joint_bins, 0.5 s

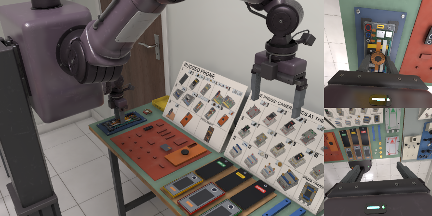R joints -11 133 3 102 -68 38 115, 425 -446 453, 0 0 -100, 0 -100 0, 110. L joints 2 3 32 80 -13 -84 -19, 410 426 30, 0 0 -100, 1 -100 0, 45. Torso joints 855. Base. Camera -194 -896 838, 48 74 -47, 82 -57 -6

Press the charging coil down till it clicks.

128 128 128 128 128 128 128 255 128 127 128 131 128 126 128 138 128 128 128 128
